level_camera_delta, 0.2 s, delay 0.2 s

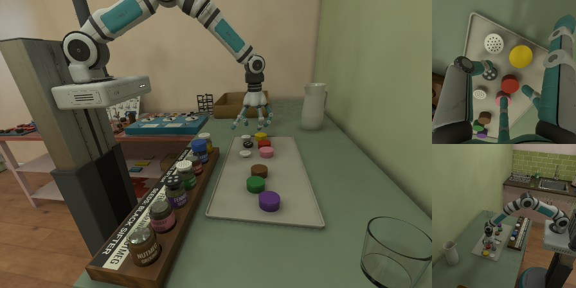R 151 291 852, 0 100 -1, 74 0 -68, 75, tips 0 -45 147, 109 -36 132, 27 36 146, -27 37 146, -113 -37 129. Base. Camera 390, -4 40 92, 100 9 0

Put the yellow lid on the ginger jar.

R535537538500496499501t500500499i504499496m500500500r500500500l500500500
